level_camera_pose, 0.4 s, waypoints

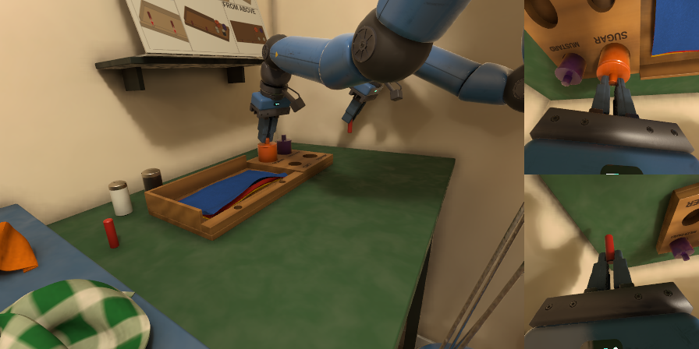R 265 132 882, -39 85 35, -67 0 -74, 13. L 1 153 766, -19 93 32, -86 0 -51, 12. Base. Camera 249, -2 33 94, 100 6 0
R566533470461585535433500426013 L500538441481593532414500449012 B500500500

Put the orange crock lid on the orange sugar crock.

R566533470461585535433500426008 L500541441480593532415500448007
